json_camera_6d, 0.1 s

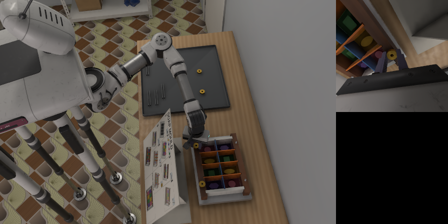R 131 155 1406, 8 57 82, -95 -20 24, 25. Base. Camera 1336, -7 -56 -82
{"arm": {"position": [0.131, 0.155, 1.406], "rotation": [-0.298, 0.799, -0.523, -0.951, -0.201, 0.235], "gripper": 0.025}, "base": [0.000, 0.000, 0.000]}

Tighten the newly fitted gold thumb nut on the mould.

{"arm": {"position": [0.130, 0.155, 1.405], "rotation": [-0.355, 0.788, -0.504, -0.930, -0.245, 0.272], "gripper": 0.035}, "base": [0.000, 0.000, 0.000]}
